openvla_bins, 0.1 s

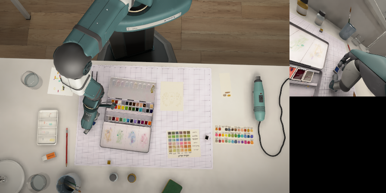R -239 123 1268, 2 20 98, -51 85 -16, 17, tips 17 24 107, 17 69 108, 6 44 71. Camera 2021, 0 -19 -98

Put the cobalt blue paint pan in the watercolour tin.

128 128 128 128 128 128 42 128 128 128 128 128 128 128 128 128
